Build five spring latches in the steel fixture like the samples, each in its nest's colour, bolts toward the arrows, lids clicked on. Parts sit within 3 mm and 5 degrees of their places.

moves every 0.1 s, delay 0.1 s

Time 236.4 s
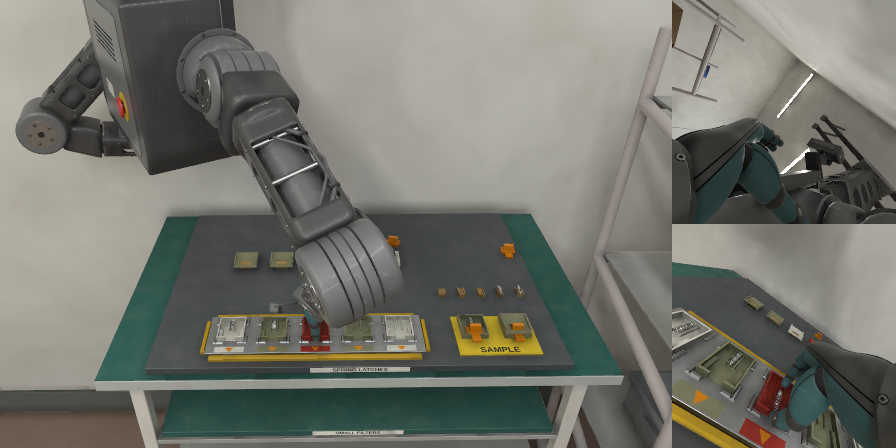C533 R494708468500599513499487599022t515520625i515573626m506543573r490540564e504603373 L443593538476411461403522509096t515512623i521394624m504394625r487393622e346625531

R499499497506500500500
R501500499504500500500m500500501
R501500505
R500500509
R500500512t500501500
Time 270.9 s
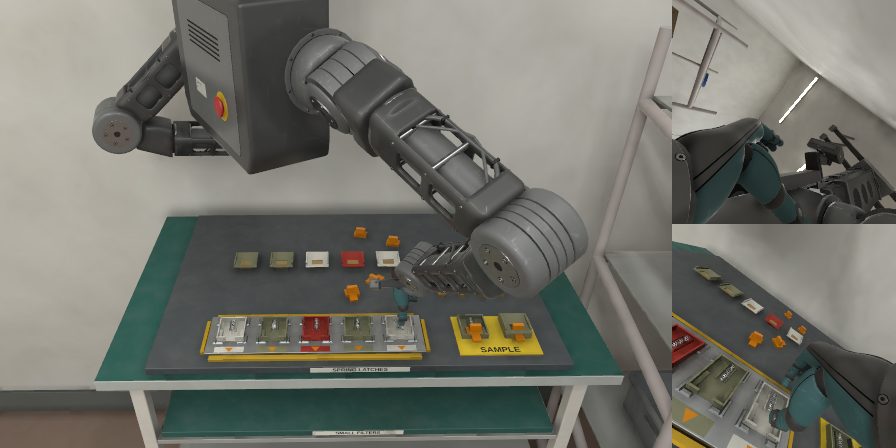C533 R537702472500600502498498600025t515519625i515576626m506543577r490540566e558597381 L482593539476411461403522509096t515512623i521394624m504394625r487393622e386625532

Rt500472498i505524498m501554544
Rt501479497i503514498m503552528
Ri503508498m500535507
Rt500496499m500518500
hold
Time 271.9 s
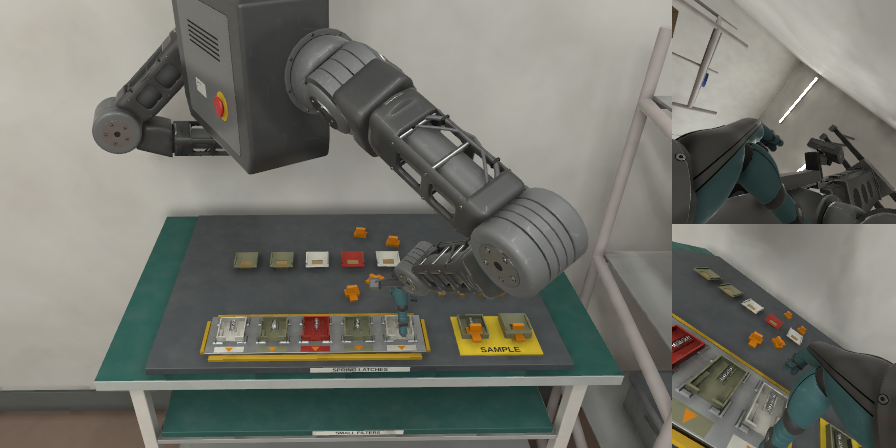C533 R537702472500600502498498600090t515494624i524599626m506600625r490540566e558596381 L482593539476411461403522509096t515512623i521394624m504394625r487393622e386625532

R499491508t500513500i500489500m500488500
R496494522500502500500t500513500i500489500m500488500
R493497539500503500500t500513500i500489500m500488500
R490499554499504500500t500514500i500489500m500488500
R490499562499504500500t500511500i500489500m500488500
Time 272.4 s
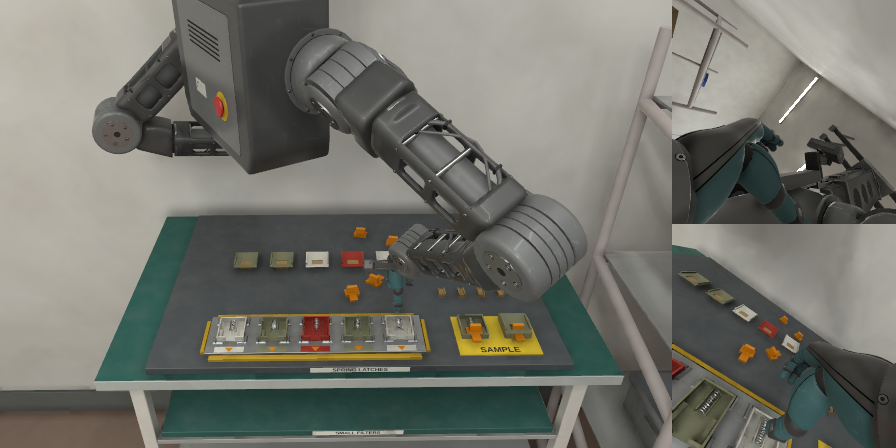C533 R534699487500600502502498600052t515514624i524581626m506581625r490540566e562606389 L482593539476411462403522509096t515512623i521394624m504394625r487393622e386625532

R489499566500505500500t500510500i500488500m500488500
R489500567500505500500t500509500i500487500m500488500
R488500567500505500500t500509500i500488500m500489500e504538561
R488499568500505500500t500508500i500494500m500495500e501533563
R488499567500505500500t500503500i500496500m500496500e496529564
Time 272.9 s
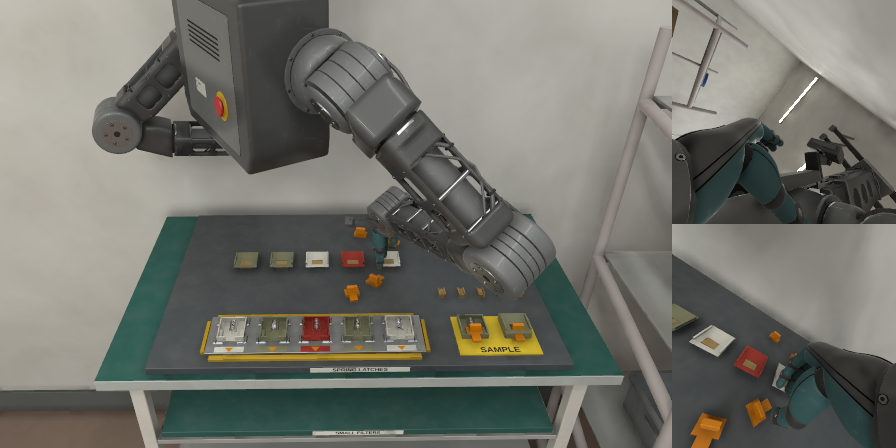C533 R528699522500600501511499599021t515528624i524564626m506564625r490540566e565627419 L482593539476411462403522509096t515512623i521394624m504394625r487393622e386625532

R488499566500505500500t500503500e490525563
R489499566500505499500t500500499i500498500e486520563
R488500565500505500500t500502500i500500499e483515562
R489503558500504500500
R491507548500503500500
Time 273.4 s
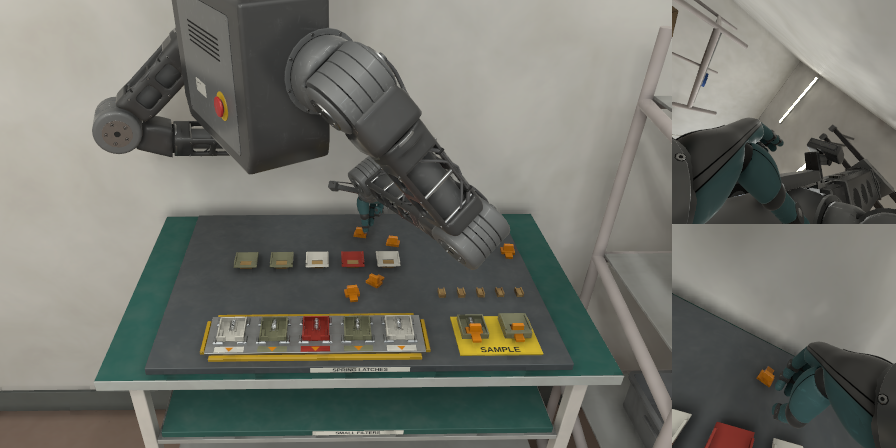C533 R522700556500600500520500598017t515530624i524562625m506563625r490540566e557637452 L482593539476411462403522509096t515512623i521394624m504394625r487393622e386625532

R495512530
R497514515501501499500i500500501
R500511504
R499506501
hold
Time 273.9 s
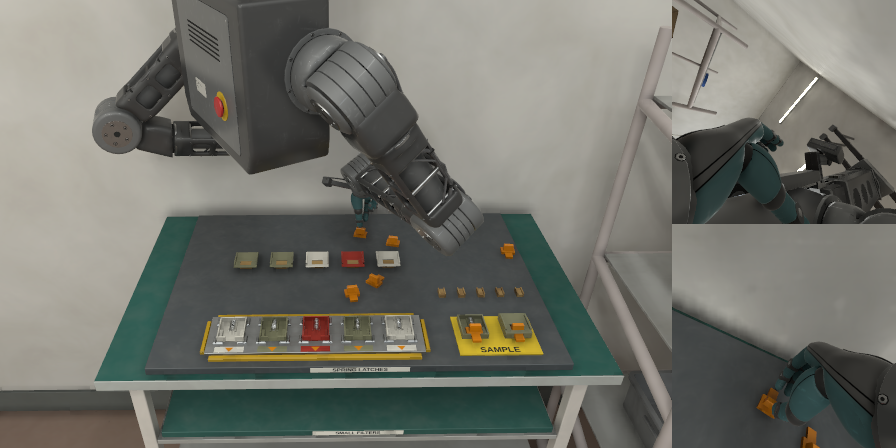C533 R520705565501600500522500598017t515531624i524563626m506563625r490540566e552639460 L482593539476411462403522509096t515512623i521394624m504394625r487393622e386625532

hold
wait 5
R500502500
R500505500500500501500
R500510500
R500513499
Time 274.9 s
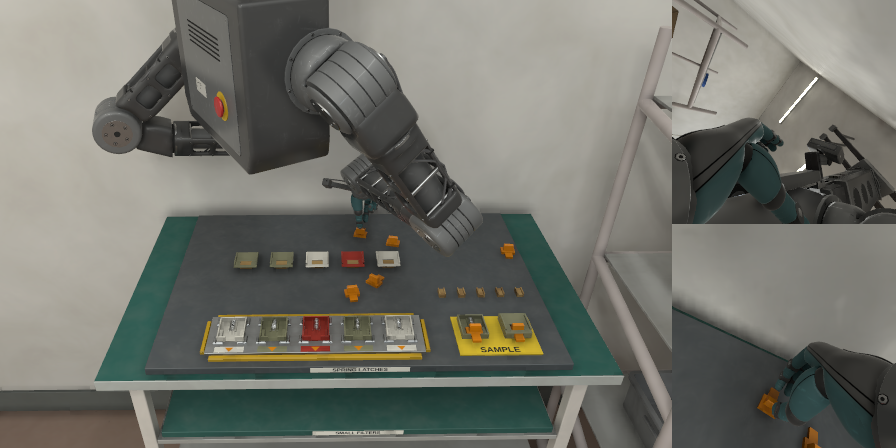C533 R520707565500600500522500598017t515531624i524563626m506563625r490540566e551639460 L482593539476411461403522509096t515512623i521394624m504394625r487393622e386625532

R499512499
R499508500
hold
hold
hold
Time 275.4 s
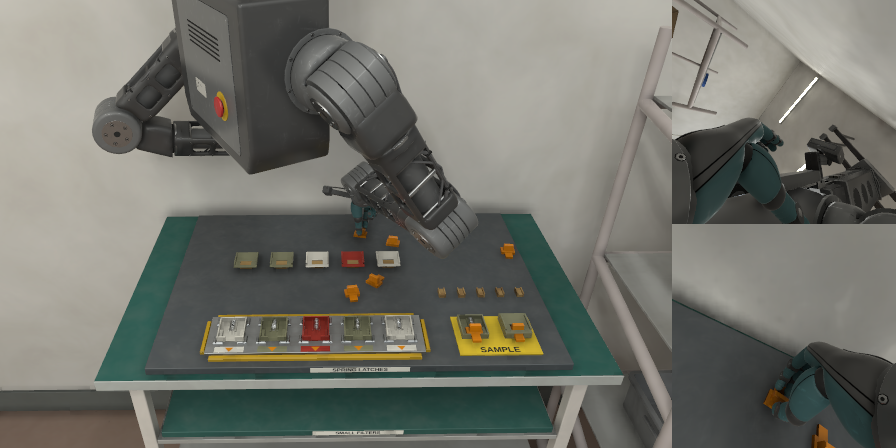C533 R520711565500600500522500598017t515531624i524563626m506563625r490540566e550640460 L482593539476411461403522509096t515512623i521394624m504394625r487393622e386625532

Rt500505500i500494500m500495500
hold
Rt500505500i500493500m500495500
Rt500505500i500493499m500495500
Rt500505500i500493499m500495500
Rt500500499i500498500m500497500
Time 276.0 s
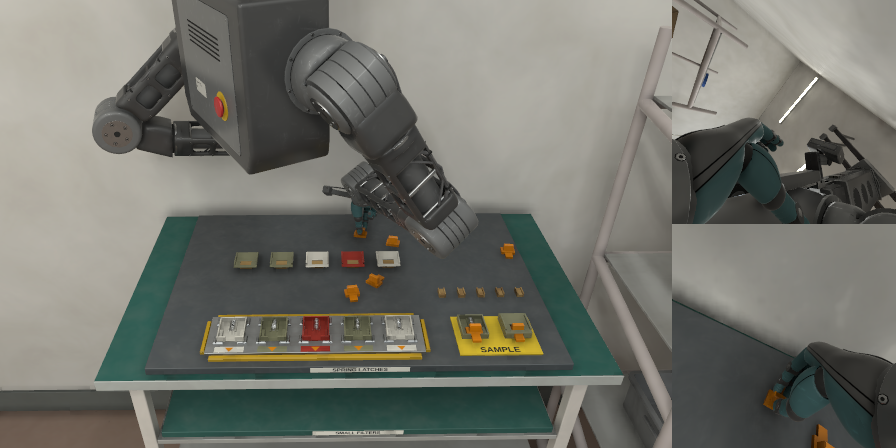C533 R520711565500600500522500598005t515536625i524555626m506557626r490540566e550640460 L482593539476411461403522509096t515512623i521394624m504394625r487393622e386625532

Rt501508497i499496498m500498498
Rt501515494i498494497m500495496r500500497
Rt502520493i498492496m499493496
Rr500500497
Rt502517494i498491497r500500497
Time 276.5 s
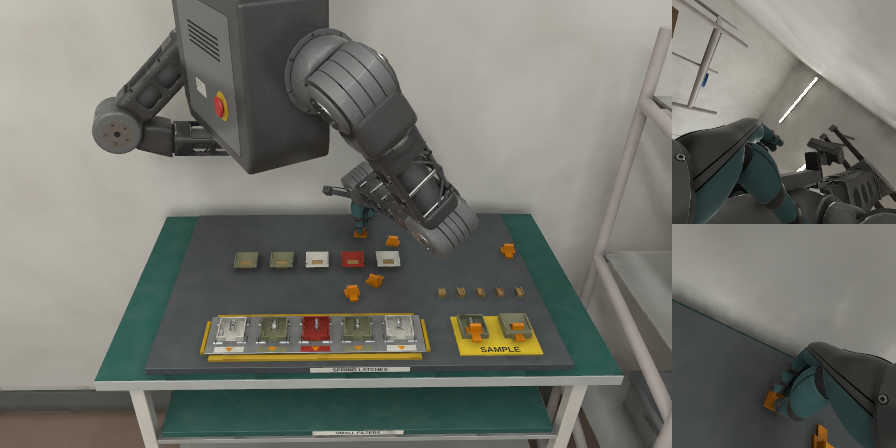C533 R520711565500600500522500598003t515537624i524554625m506556625r490540563e550640460 L482593539476411461403522509096t515512623i521394624m504394625r487393622e386625532

Rm500492496
Rr500500497
R500497500
R500491499r500501497e506496500
R497480494500495500500
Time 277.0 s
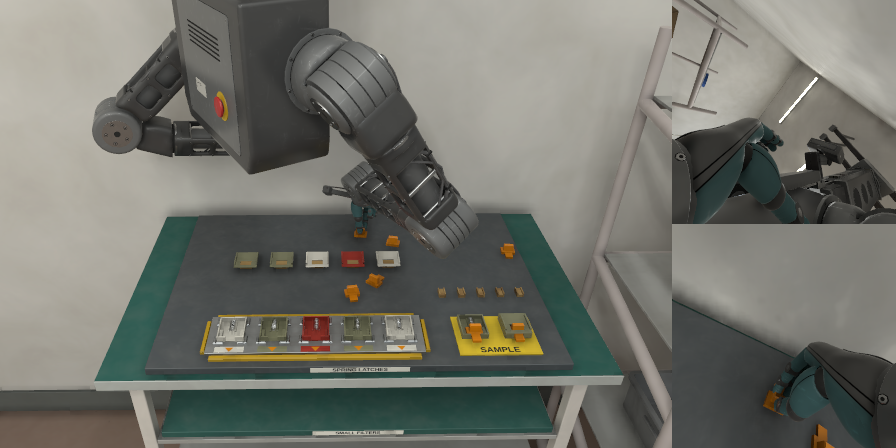C533 R520710565500600500522500598003t515537624i525554626m507556625r490541559e551640460 L482593539476411461403522509096t515512623i521394624m504394625r487393622e386625532

R492472488500488500500
R483474476500477500500t503517494r500501498
R475480466500466500500
R470489458499459500500e536470491
R468495455500456500500e535465500
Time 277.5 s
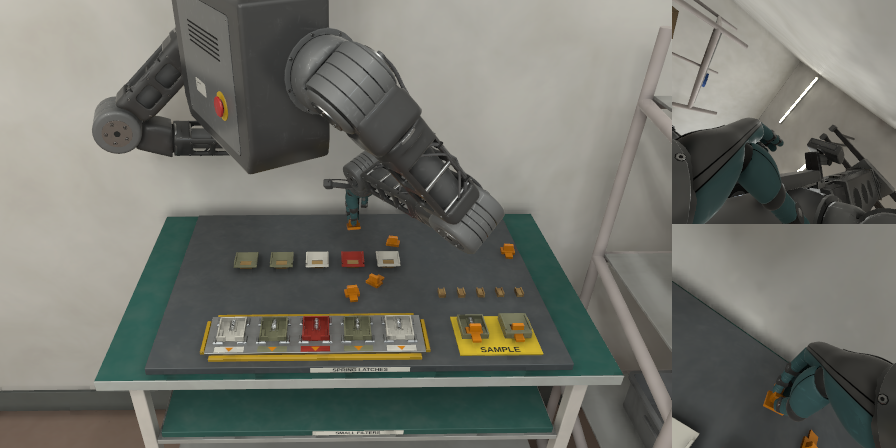C533 R512698553500600501483499599003t515537624i525554626m507556625r490542556e565630454 L482593539476411461403522509096t515512623i521394624m504394625r487393622e386625532

R467499454500455501500
R466501454499454501500
R467501454499454500500
R468501454500455500500e511464536
R468501453499455500500e501485524
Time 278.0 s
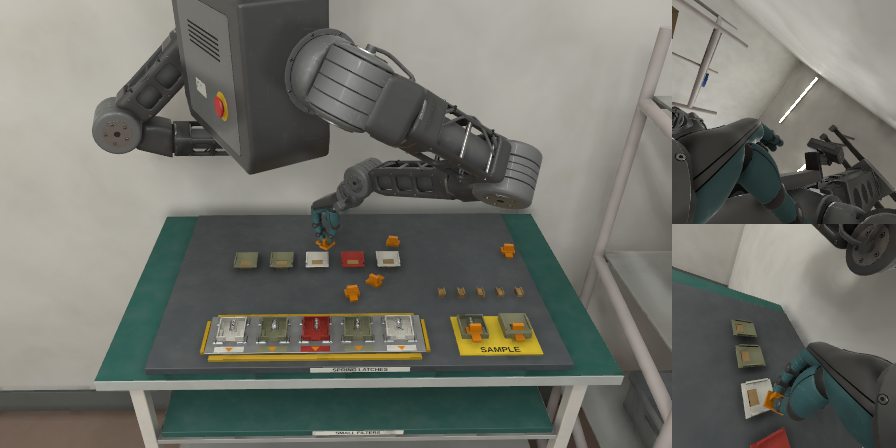C533 R495697529501600501416500555003t515537624i525554626m507556625r490542556e577611465 L482593539476411461403522509096t515512623i521394624m504394625r487393622e386625532

R467501454499455500500e491509510
R465500454499454501500e484526500
R465499454499454501500e478534498
R466499455499454500500e472537498
R467499455500455500500e466538499
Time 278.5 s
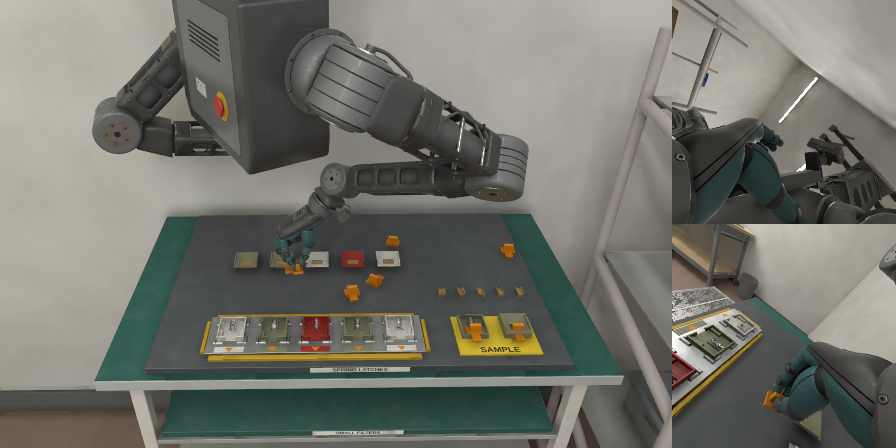C533 R478698504500600500403500476003t515537624i525554626m507556625r490542556e568623466 L482593539476411461403522509096t515512623i521394624m504394625r487393622e386625532

R467500455500455500500e461538500
R467500455500455499500e455539500
R466500456500455499500e449537499
R466500456500456499500e446533498
R469501458500458499500e450524505
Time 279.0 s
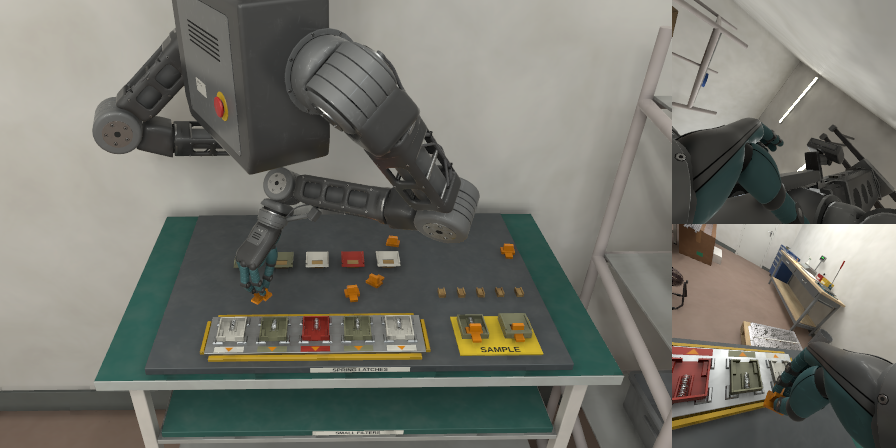C533 R460698480500600500452500412003t515537624i525554626m507556625r490542556e544642465 L482593539476411461403522509096t515512623i521394624m504394625r487393622e386625532

R472504463500462499500e454518504
R480508475500473499500e463514496
R487510484500484500500e475511489
R496509492500493500500e487507489
R500506497e494505490
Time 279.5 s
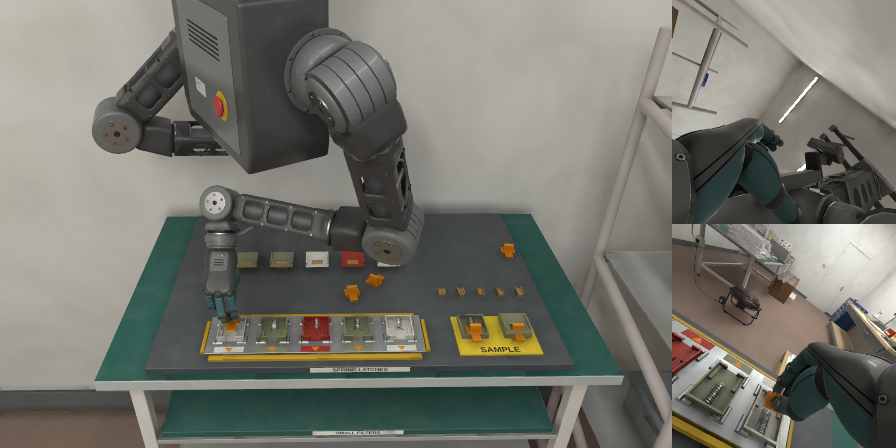C533 R449701465500600501502501400003t515537624i525554626m507556625r490542556e528649462 L482593539476411461403522509096t515512623i521394624m504394625r487393622e386625532

Rt504517494r500501500e497502494
hold
hold
hold
Ri497490496
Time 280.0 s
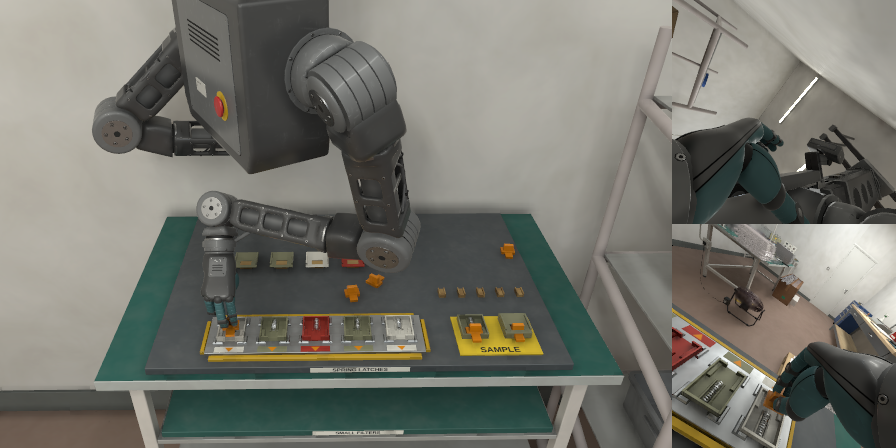C533 R449702465500600501502501400003t516537624i524554626m507556625r490543556e527649461 L482593539476411461403522509096t515512623i521394624m504394625r487393622e386625532

R500500500
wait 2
R499501499500502499500
R498503499499504498500
R498506498499504498500
R499509498500504499500
R500510499
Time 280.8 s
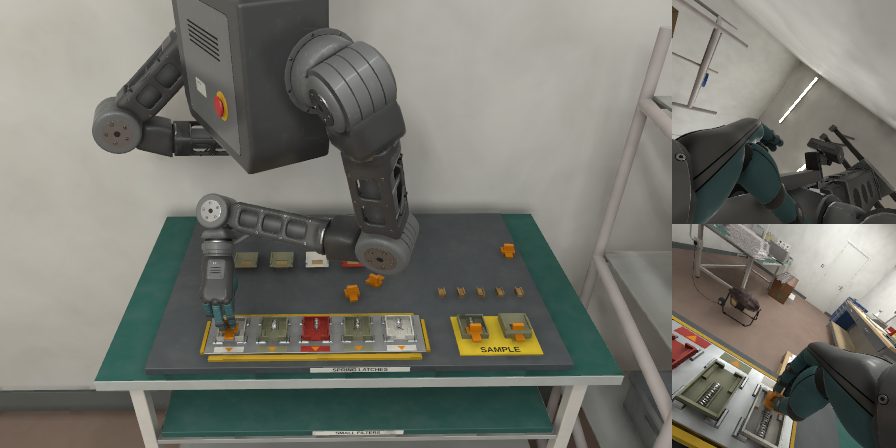C533 R449705464502600500496500400003t516537624i524554626m507556625r490543556e526650459 L482593539476411461403522509096t515512623i521394624m504394625r487393622e386625532

R500510499
R499507500
R499504500
hold
hold
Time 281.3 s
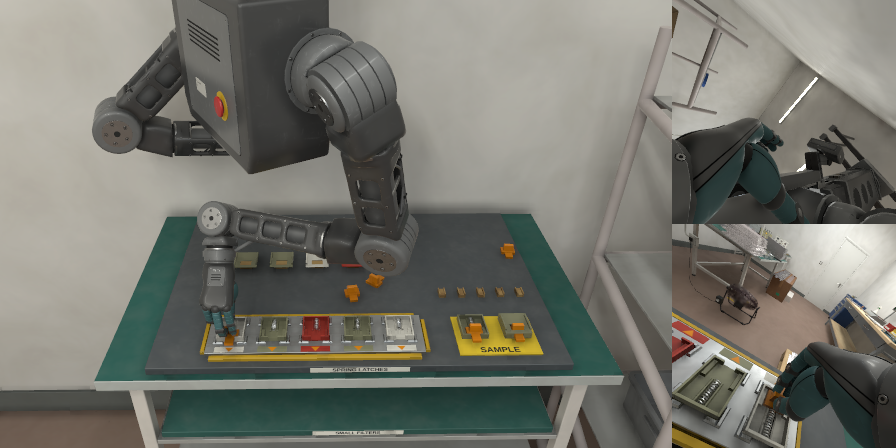C533 R449708464502600500495500400003t516537624i524554626m507556625r490543556e526650459 L482593539476411461403522509096t515512623i521394624m504394625r487393622e386625532

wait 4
Rm499494497
hold
hold
Rt501509497i498495498m500497498
Rt501500500i500499500m501500500
Rt500498500i500502500m500502500
Rt500496500i500504500m500504500
Rt500494500i501510500m500507500r500499502
Ri500508500m500505501r500498506
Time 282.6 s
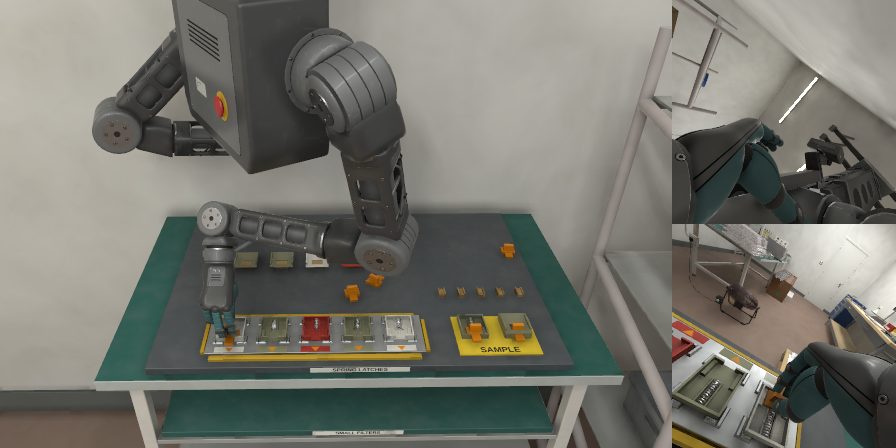C533 R449708464502600500495500400009t515534624i524557626m507559625r490543556e526650459 L482593539476411461403522509096t515512623i521394624m504394625r487393622e386625532

Rt500498500i500505500r500497507
Rr500498506
R500498500i499499500r500499504
R501494500r500500503
R504488502500503500500
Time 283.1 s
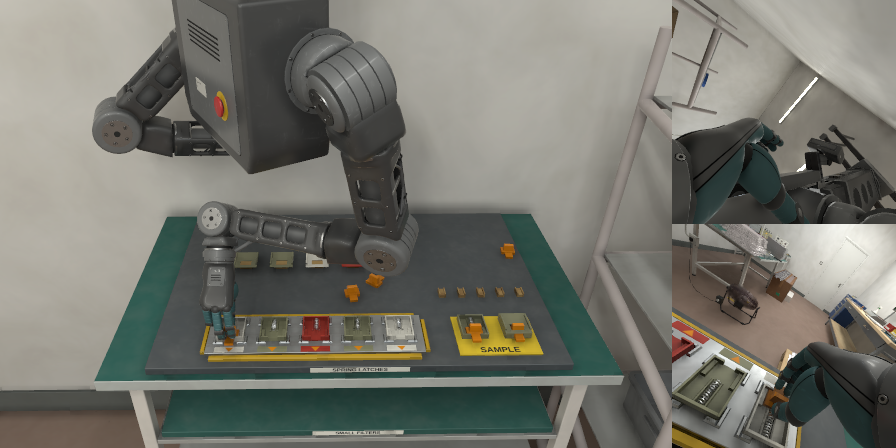C533 R449707464502600500496500400017t515531624i524563626m507563626r490540564e526650459 L482593539476411461403522509096t515512623i521394624m504394625r487393622e386625532

R511480505500506500500
R524479511500513500500
R541486519501522500500
R554494525501529500500
R561498529500533500500
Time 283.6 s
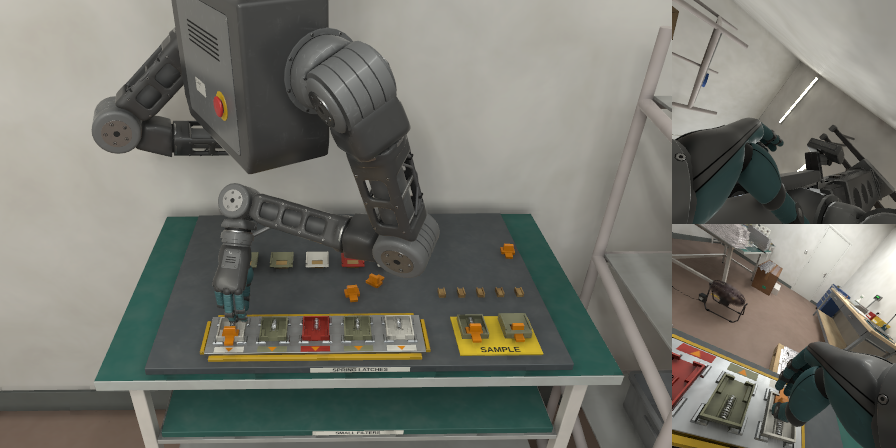C533 R461699470502600500471501404017t515531624i524563626m507563626r490540566e543646451 L482593539476411461403522509096t515512623i521394624m504394625r487393622e386625532

R563500530500535500500
R564501531501536500500
R564501530501535501500
R564501531501535500500
R564501531501535500500
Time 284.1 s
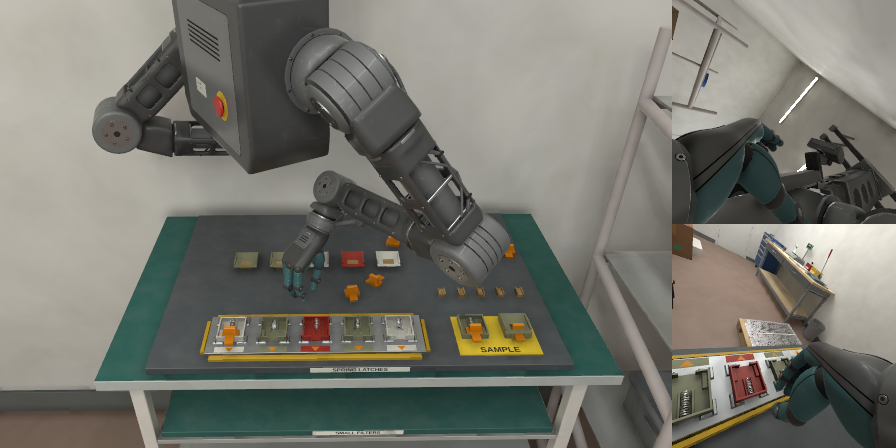C533 R495699487501600500419501441017t515531624i524563626m507563626r490540566e561634431 L482593539476411461403522509096t515512623i521394624m504394625r487393622e386625532

R564500531501535500500
R564501530501535500500
R563501530501535500500
R563501531501535500500
R564501531501535500500
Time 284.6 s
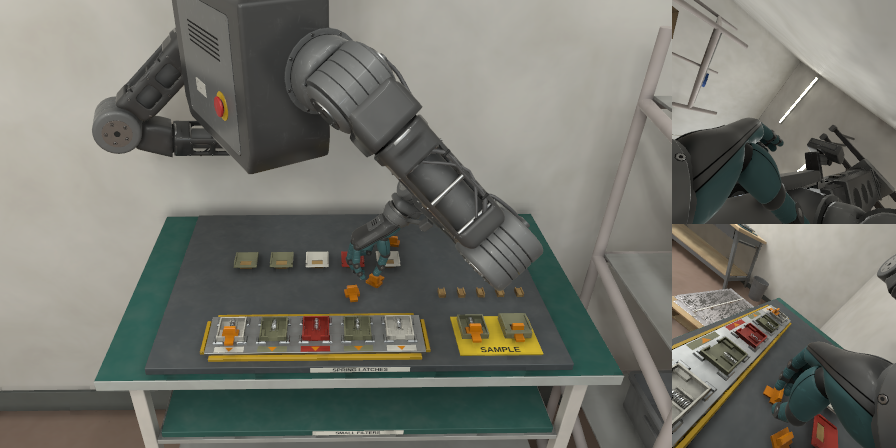C533 R529698504501600500400501502017t515531624i524563626m507563626r490540566e566628422 L482593539476411461403522509096t515512623i521394624m504394625r487393622e386625532

R564501531501535500500
R563501530501535500500
R563501531500535500500
R563501531500536500500
R563500531500536500500
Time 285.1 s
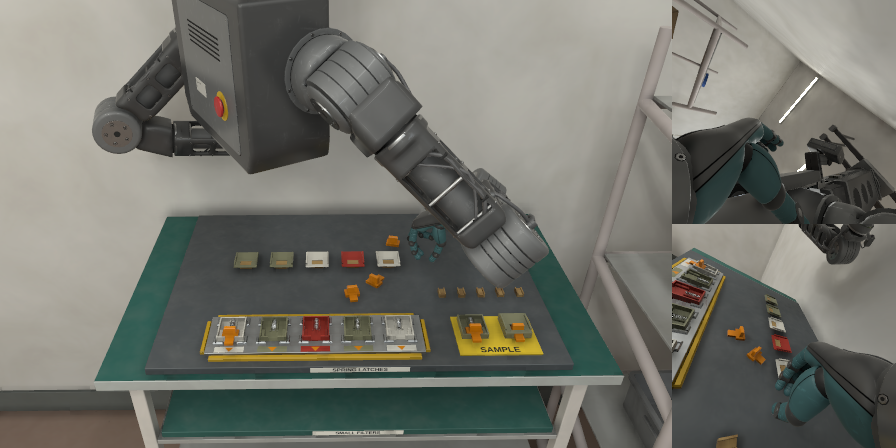C533 R563699520500600500422500562017t515531624i524563626m507563626r490540566e567627425 L482593539476411462403522509096t515512623i521394624m504394625r487393622e386625532

R563501531500535500500
R562501532501535499500e506499523
R562501532500535499500
R561502530500534499500
R556504529500532500500
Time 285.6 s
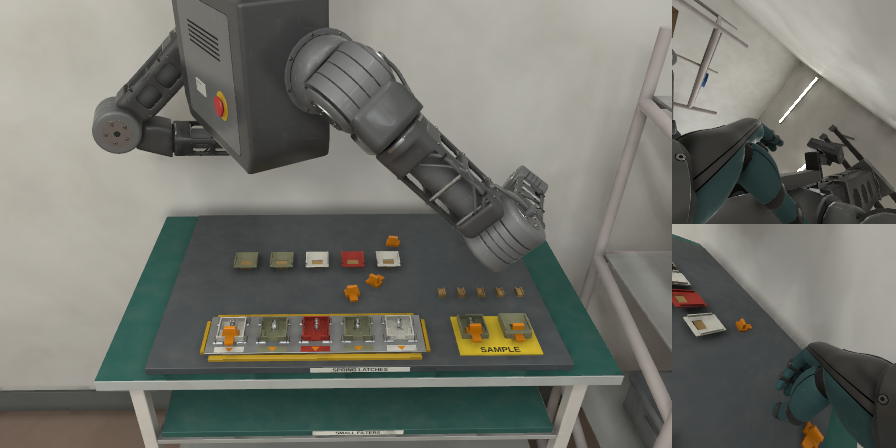C533 R597699537500600500476500597017t515531624i524563626m507563626r490540566e569627438 L482593539476411462403522509096t515512623i521394624m504394625r487393622e386625532

R544509524500525499500
R528514516500516499500
R513515508500508499500
R504511504500503499500
R501506502
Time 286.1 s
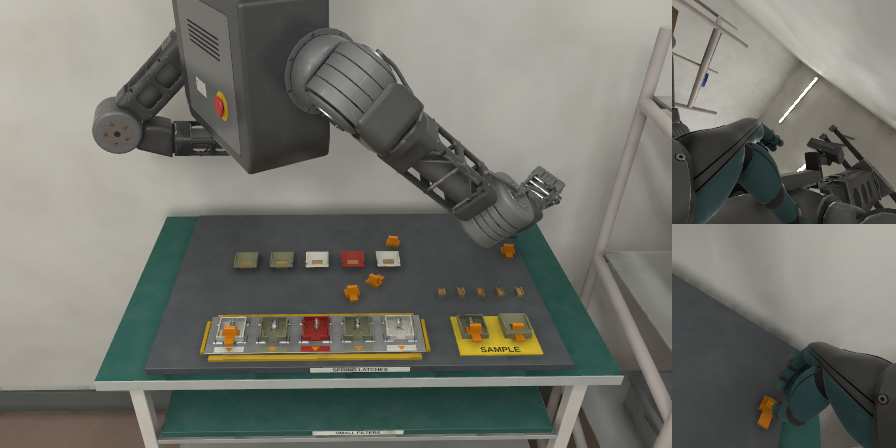C533 R614704545499600501509499600017t515531624i524563626m507563626r490540566e568627450 L482593539476411462403522509096t515512623i521394624m504394625r487393622e386625532

hold
R499501500
hold
hold
hold
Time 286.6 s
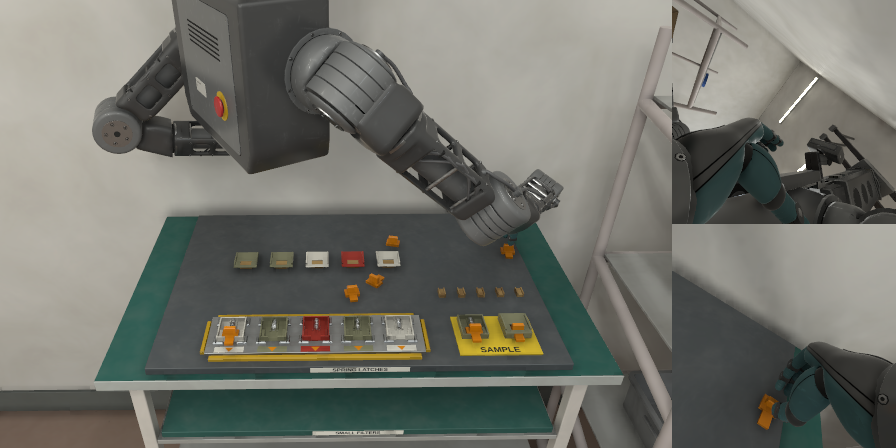C533 R614705546500600501509499600017t515531624i524563626m507563626r490540566e568628451 L482593539476411461403522509096t515512623i521394624m504394625r487393622e386625532

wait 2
R500502500
R500504500499500500500
R500509500499501499500
R500512501
R500511500
R500507500
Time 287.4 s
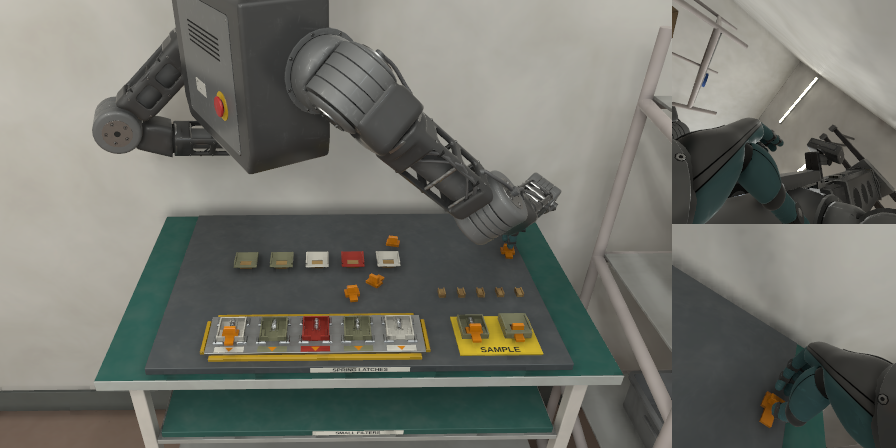C533 R614709546501600500510500600017t515531624i524563626m507563626r490540566e567628453 L482593539476411462403522509096t515512623i521394624m504394625r487393622e386625532

hold
hold
hold
Rt500505500i500494500m500494500
hold
Ri500493499m500494499
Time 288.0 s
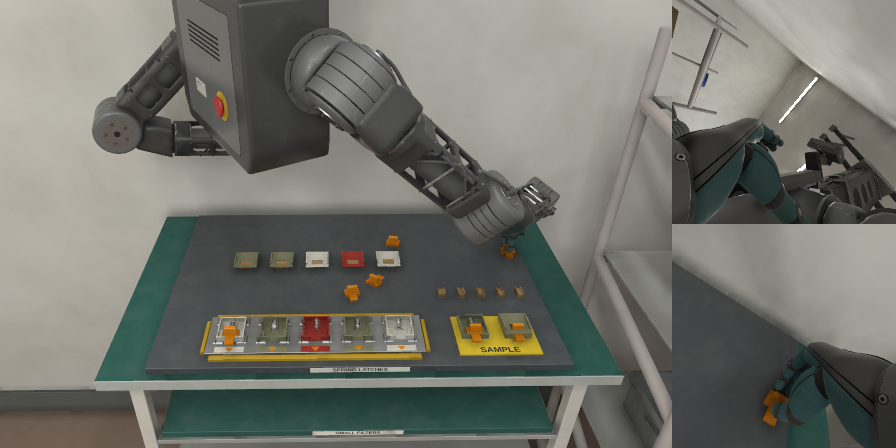C533 R614710546501600500510500600013t515533624i524560626m507560626r490540566e566629454 L482593539476411461403522509096t515512623i521394624m504394625r487393622e386625532

Rt500505500i500493499m500494499
Ri500494500m500494500
Rt500501500i500499500m499499500
Rt500507497i499498498m499498498
Rt501515495i498495497m499495497r500500497
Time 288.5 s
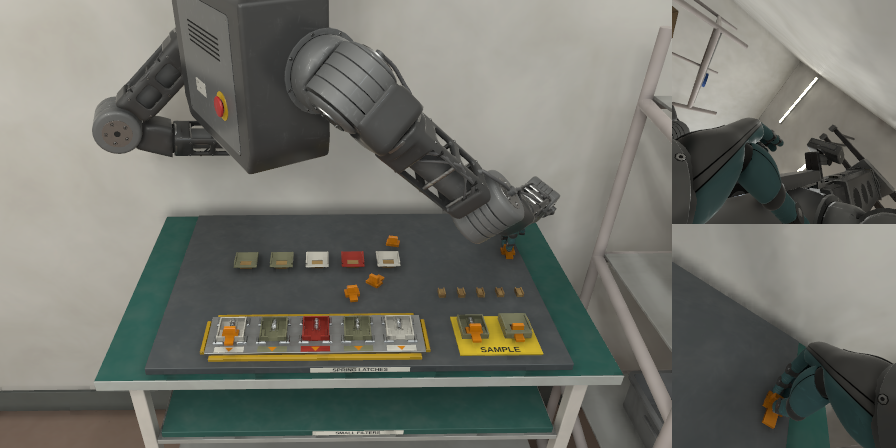C533 R614710546501600500510500600005t515534625i524554626m507555626r490540566e566628454 L482593539476411461403522509096t515512623i521394624m504394625r487393622e386625532

Rt502519493i498492497m499493496
Rt502517494i498492497r500500497
Ri498490496m499491496r500500497
hold
Rr500500497
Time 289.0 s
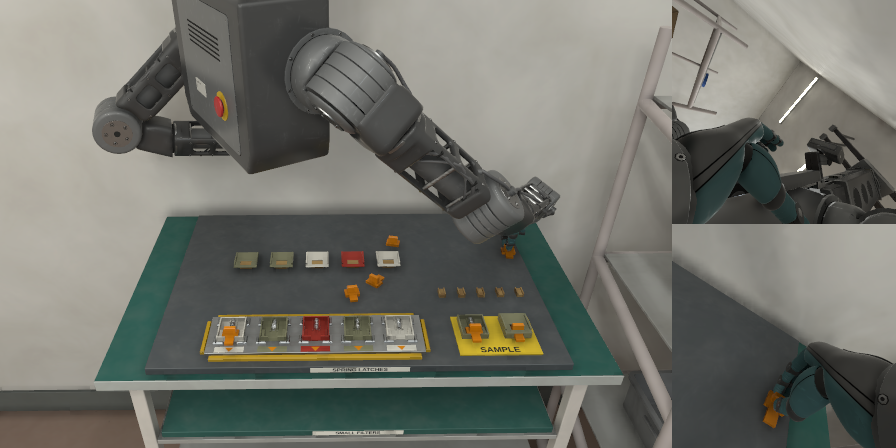C533 R614710546501600500510500600003t515537624i523555625m505555625r490540562e566629454 L482593539476411461403522509096t515512623i521394624m504394625r487393622e386625532

hold
R500498500m500492496r500501497
R500495500
R498487497
R492477493t501517494r500501498
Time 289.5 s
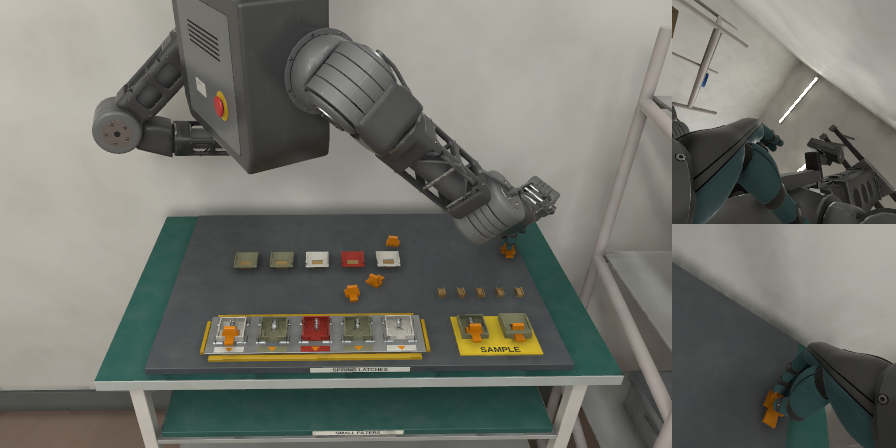C533 R614708546501600500510500600003t515537624i524554625m506555625r490541558e567628451 L482593539476411461403522509096t515512623i521394624m504394625r487393622e386625532

R480474484500499500500
R466477474e502498448
R454485465500498501500r500501499e497498442
R448493461
R445499459500498501500
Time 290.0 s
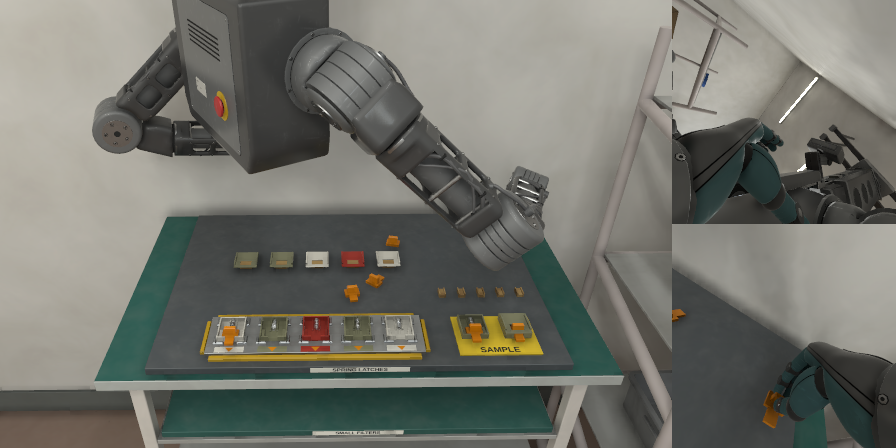C533 R598698533501600500508500600003t515537624i524554625m506555625r490543556e567628425 L482593539476411461403522509096t515512623i521394624m504394625r487393622e386625532

R445500459
R445500459500498501500
R445499460500498501500
R445499460500498500500
R445500459500498500500
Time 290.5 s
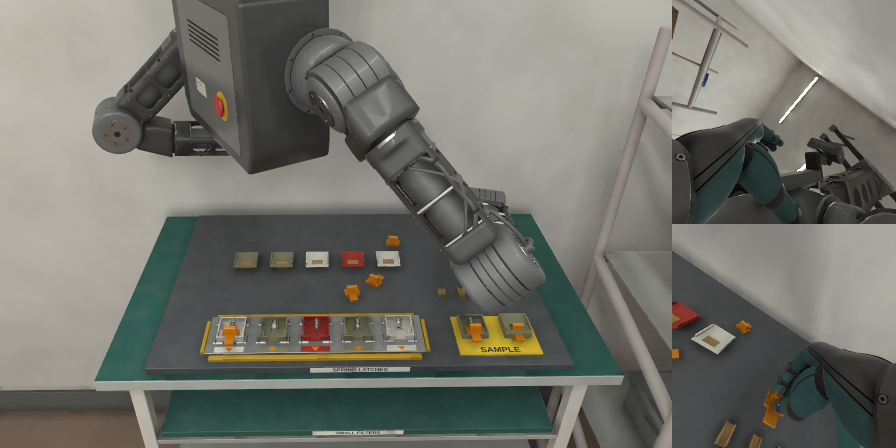C533 R569698511501600500505500600003t515537624i524554625m506555625r490543556e557624399 L482593539476411461403522509096t515512623i521394624m504394625r487393622e386625532

R446500459500498501500
R446500459500498501500
R445500459500498500500
R445501459500498500500
R446500459500498500500
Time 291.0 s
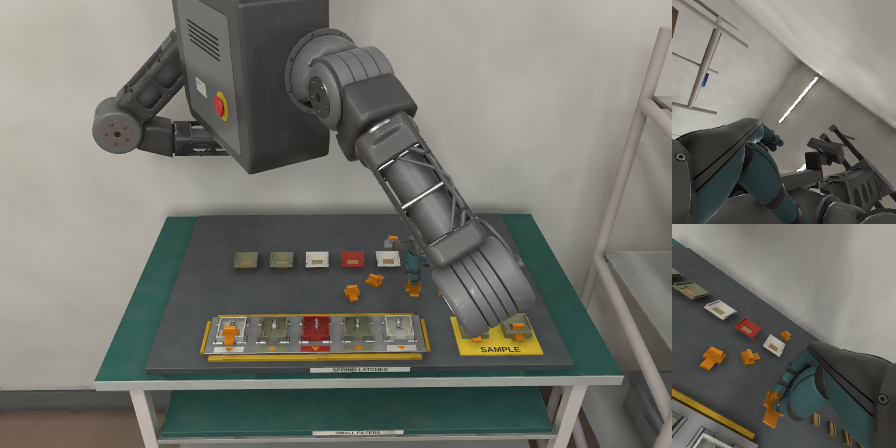C533 R540698489501600501501499600003t515537624i524554625m506555625r490543556e545613380 L482593539476411461403522509096t515512623i521394624m504394625r487393622e386625532

R446500459500498500500
R449500461500498501500
R454500466
R467500475499499500500
R480500485
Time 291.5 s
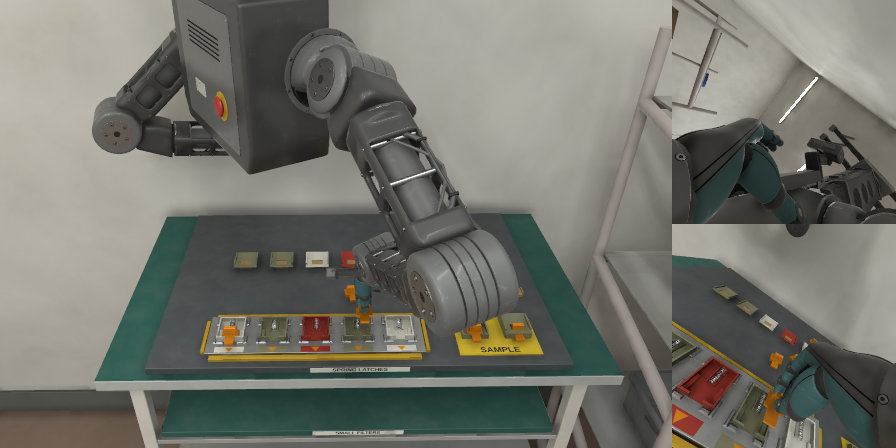C533 R514697469500600501498499600003t515537624i524554625m506555625r490543556e536602370 L482593539476411461403522509096t515512623i521394624m504394625r487393622e386625532

R492501493
hold
hold
hold
R500500500 B496502500
B487507500
